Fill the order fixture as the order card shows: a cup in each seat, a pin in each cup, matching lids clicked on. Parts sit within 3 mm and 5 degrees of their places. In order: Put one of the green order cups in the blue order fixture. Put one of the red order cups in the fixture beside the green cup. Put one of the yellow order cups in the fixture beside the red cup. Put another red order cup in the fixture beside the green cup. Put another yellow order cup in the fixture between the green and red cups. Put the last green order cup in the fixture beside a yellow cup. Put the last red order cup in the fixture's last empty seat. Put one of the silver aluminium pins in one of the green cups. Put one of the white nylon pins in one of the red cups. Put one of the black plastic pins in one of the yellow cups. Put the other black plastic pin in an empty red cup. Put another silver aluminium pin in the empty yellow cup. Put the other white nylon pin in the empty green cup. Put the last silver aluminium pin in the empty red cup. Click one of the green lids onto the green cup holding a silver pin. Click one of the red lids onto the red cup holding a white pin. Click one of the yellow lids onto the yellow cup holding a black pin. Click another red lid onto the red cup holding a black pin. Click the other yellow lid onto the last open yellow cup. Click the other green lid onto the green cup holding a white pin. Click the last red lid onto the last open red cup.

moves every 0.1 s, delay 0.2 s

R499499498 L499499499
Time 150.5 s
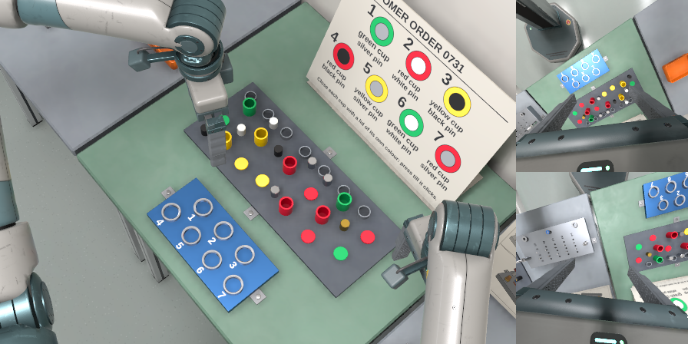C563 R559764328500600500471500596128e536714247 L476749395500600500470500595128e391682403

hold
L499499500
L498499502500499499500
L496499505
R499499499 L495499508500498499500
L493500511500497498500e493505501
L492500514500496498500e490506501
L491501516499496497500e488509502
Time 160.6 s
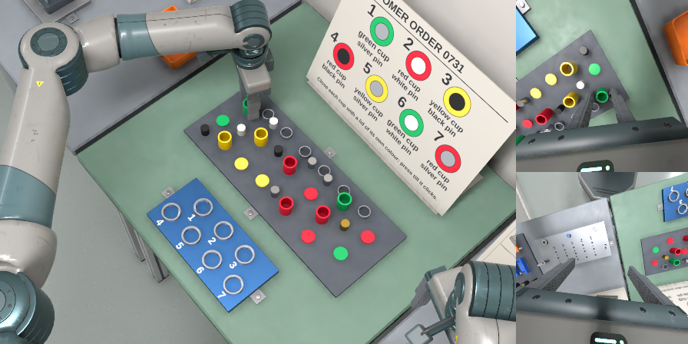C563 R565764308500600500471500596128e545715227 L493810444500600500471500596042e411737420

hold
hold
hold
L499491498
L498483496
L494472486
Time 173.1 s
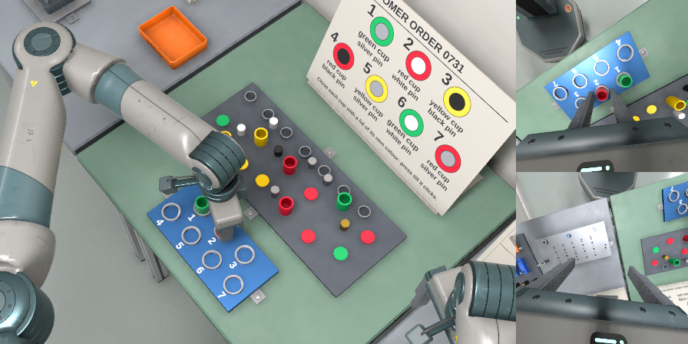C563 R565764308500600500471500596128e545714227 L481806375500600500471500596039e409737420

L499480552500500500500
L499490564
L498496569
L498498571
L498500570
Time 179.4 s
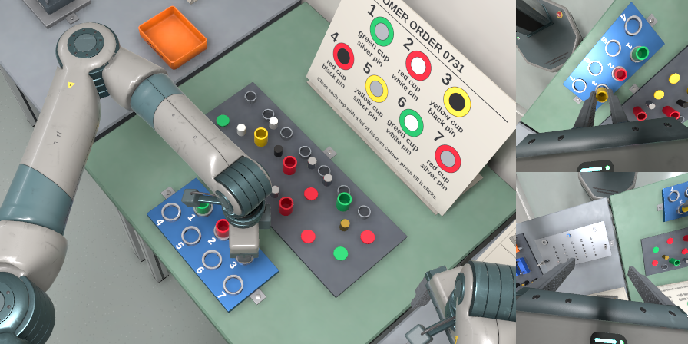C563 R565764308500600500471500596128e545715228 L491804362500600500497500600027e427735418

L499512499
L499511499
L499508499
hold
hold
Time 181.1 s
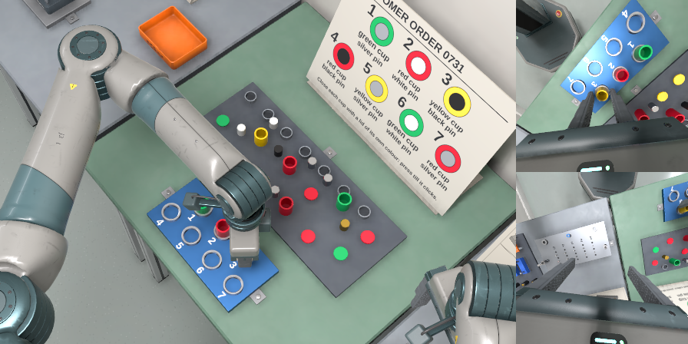C563 R565764308500600500471500596128e545715228 L491807362500600500497500600039e427736418

L518465538500507500500
L523478550500508500500
L525489557501508500500e496495500
L527495560501509500500e500499500
L528497561501509500500e505498499
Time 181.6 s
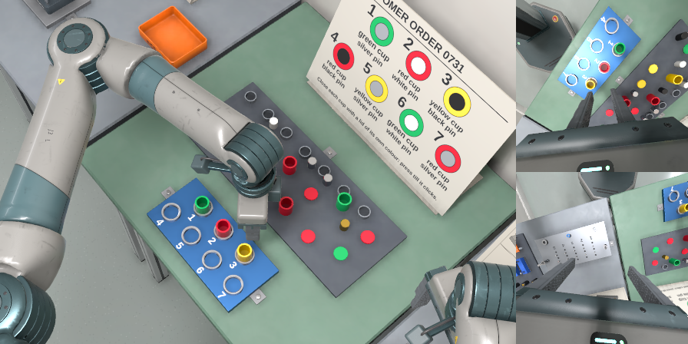C563 R565764308500600500471500596128e545715228 L496793373500600499505501600042e425732419

L528499561501509500500
L527504558501508500500
L525512553502507499500
L520520543502507499500
L513527530502506499500
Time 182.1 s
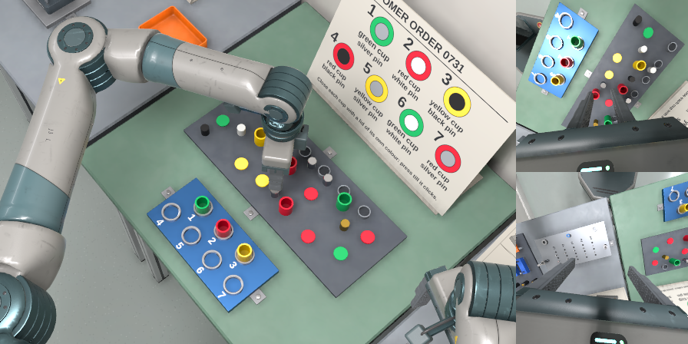C563 R565764308500600500471500596128e545715227 L508792397499600499517502599042e426732418

L507526517
L503522508501503499500
L501514502
L500507500
hold
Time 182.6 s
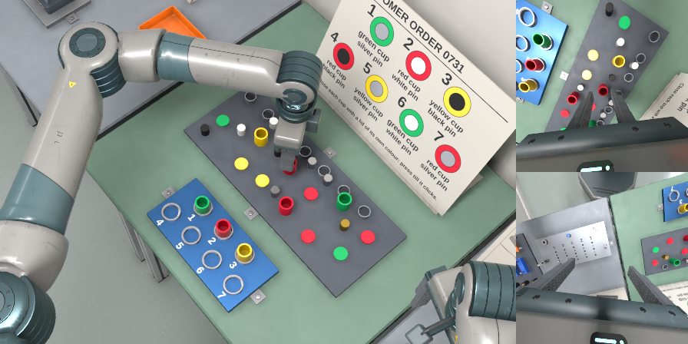C563 R565764308500600500471500596128e545715227 L513801409500600499524501597042e428735418

hold
hold
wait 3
L500501498
L500504498
L500510498
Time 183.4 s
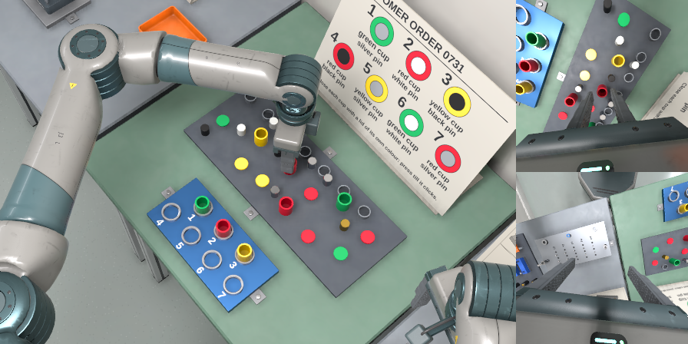C563 R565764308500600500471500596128e545715227 L513803410500600500525500597042e428736418

L499515499
L499516499
L499513499
L500508499
L500504499
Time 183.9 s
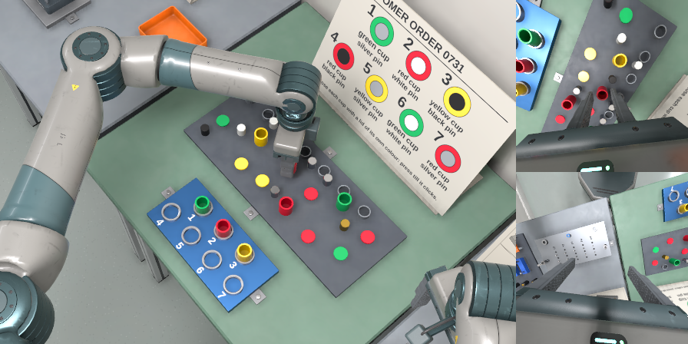C563 R565764308500600500471500596128e545715227 L513808409500600500525500597042e428737418

L499502499
hold
hold
L499499499500500500477
hold
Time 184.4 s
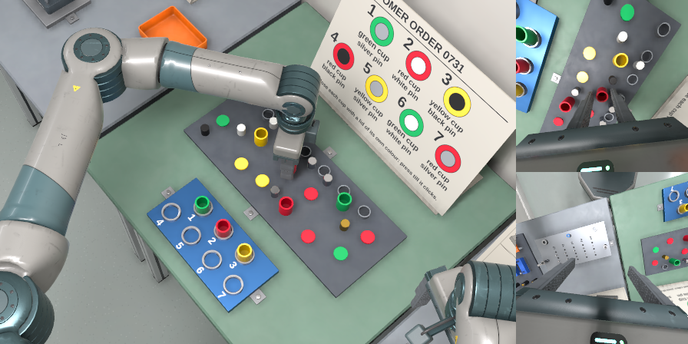C563 R565764308500600500471500596128e545715227 L513810410500600500525500597042e428738418

hold
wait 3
L499492498
L498485498
L491474495500498500500
L481467490500497500500e486488502
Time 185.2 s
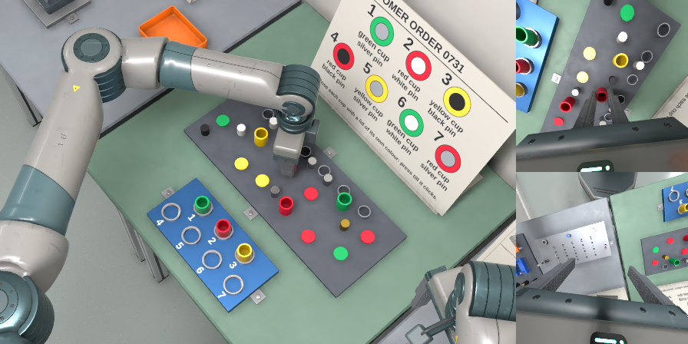C563 R565764308500600500471500596128e545715227 L513810410500600500525500597027e428738418

L465470484500496500500e471489504
L450478478500496501500
L441488474500495501500
L436494472500495501500
L435497471499495501500
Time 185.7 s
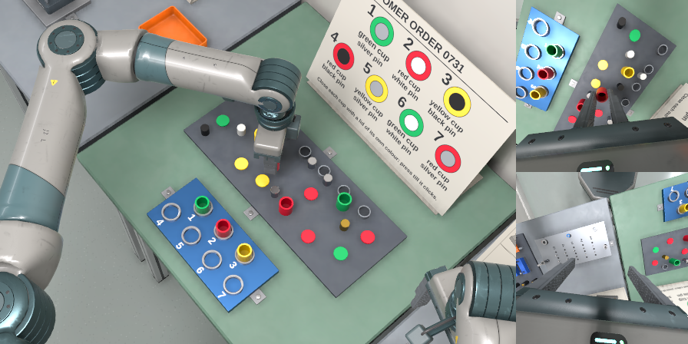C563 R565764308500600500471500596128e545714227 L502800405501600500520500598027e420735419

L434499471499495501500
L434499471499495501500
L435499471499495501500
L437500472499495501500
L442502473499496501500
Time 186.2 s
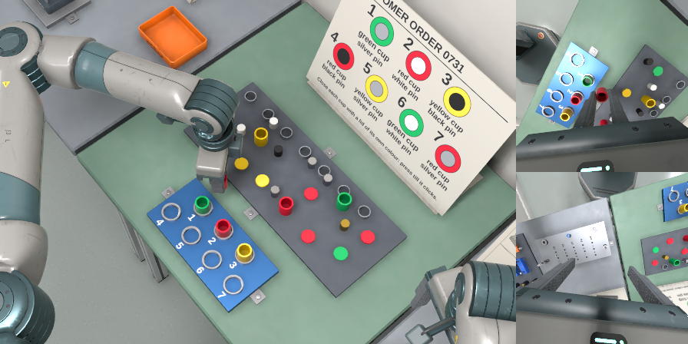C563 R565764308500600500471500596128e545714227 L477799394501600501513499599027e397736419

L452507478500496501500
L464512483
L478514489
L489513494
L495508497
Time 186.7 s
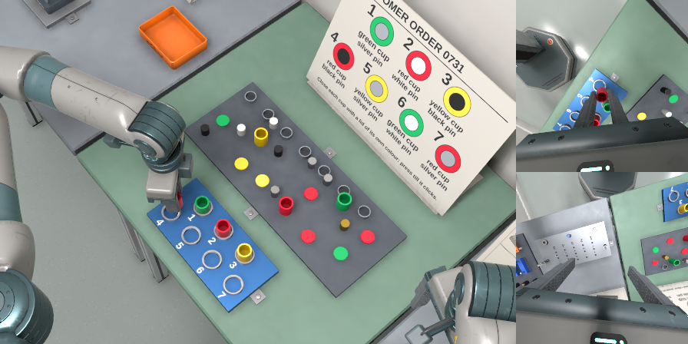C563 R565764308500600500471500596128e545715227 L457801385500600501508499600027e379737416

hold
hold
hold
hold
hold
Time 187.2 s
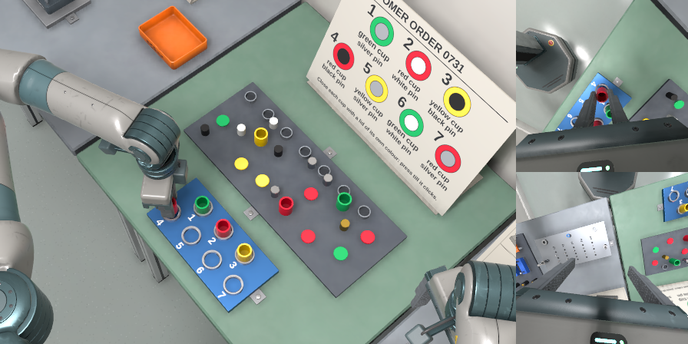C563 R565764308500600500471500596128e545715228 L455804384500600500508500600027e376738415

hold
L500502499
L500505499
L500510499
L499512499
L499511499
L499508499
hold
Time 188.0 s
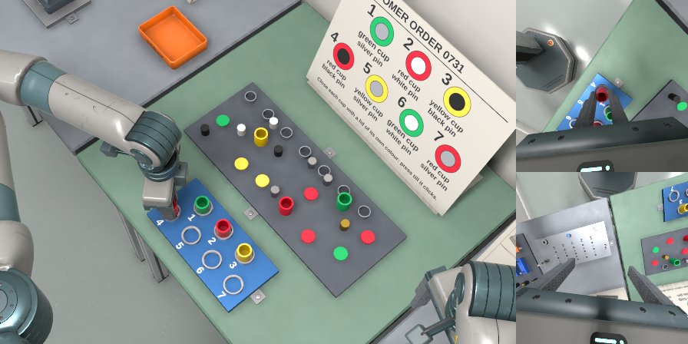C563 R565764308500600500471500596128e545715227 L455807384499600500508500600027e376738415

hold
hold
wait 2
L500500499500500500512
hold
hold
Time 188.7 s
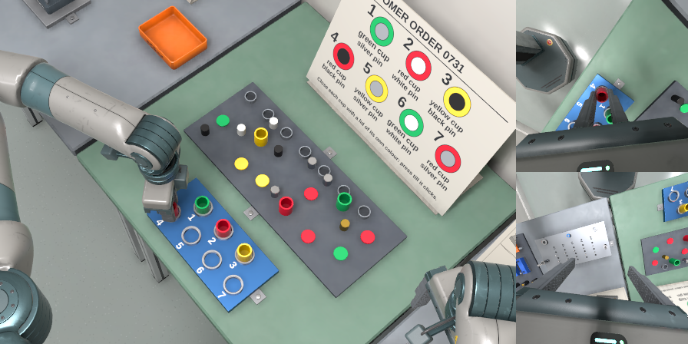C563 R565764308500600500471500596128e545715227 L455809384500600500508500600027e376738415

hold
L499495499
L499488499
L501476500500499499500
L503461501
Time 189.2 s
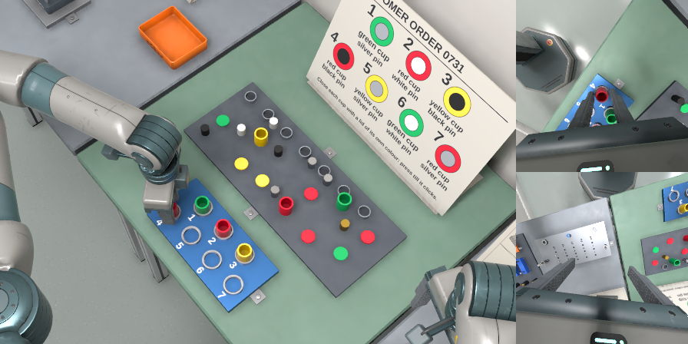C563 R565764308500600500471500596128e545715227 L455809384500600500508500600039e376738415

L511455509500497500503
L524458522500496500500
L537469535500495501500
L547482544500495501500
L551491547500495500500
